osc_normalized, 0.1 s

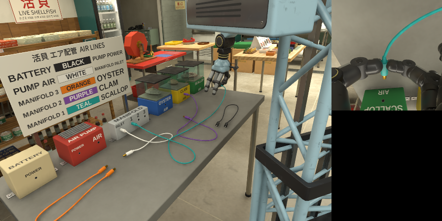R 802 -219 70, 10 4 -99, -42 91 -1, 4, tips 0 -19 157, 30 98 175, 0 9 160, -30 95 176. Base. Camera -368 440 517, 89 -22 -41, -28 -96 -8

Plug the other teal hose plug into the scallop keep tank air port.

[0.149, 0.046, -0.031, -0.025, -0.007, 0.069, 1.00, 0.000, 0.000, 0.000, 0.000, 0.000, 0.000, 0.000, 0.000, 0.000, 0.000, 0.000, 0.000, 0.000, 0.000, 0.000]
